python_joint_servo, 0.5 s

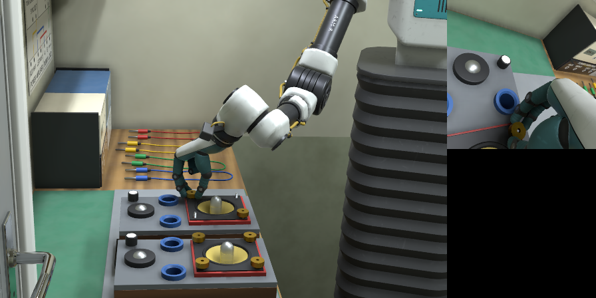R joints 29 14 64 -25 -100 97, 473 -454 131, 1 0 -100, -30 -95 0, 14, tips 15 31 124, 24 60 125, 6 60 124, -10 42 56, -22 41 51. Torso joints 452. Base. Camera 1743 -95 697, -92 -21 -34, -24 97 4
arm.servo_j([0.511, 0.242, 1.118, -0.431, -1.738, 1.701])
arm.gripper.move(0.014)
arm.move_thumb(0.015, 0.031, 0.124)
arm.move_index(0.024, 0.060, 0.125)
arm.move_middle(0.006, 0.060, 0.124)
arm.move_ring(-0.010, 0.042, 0.056)
arm.move_little(-0.022, 0.041, 0.051)
torso.move(0.452)
base.move(0.000, 0.000, 0.000)

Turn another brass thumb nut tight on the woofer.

arm.servo_j([0.568, 0.238, 1.032, -0.426, -1.795, 1.808])
arm.gripper.move(0.021)
arm.move_thumb(0.015, 0.027, 0.124)
arm.move_index(0.024, 0.065, 0.125)
arm.move_middle(0.006, 0.065, 0.124)
arm.move_ring(-0.009, 0.042, 0.056)
arm.move_little(-0.021, 0.041, 0.051)
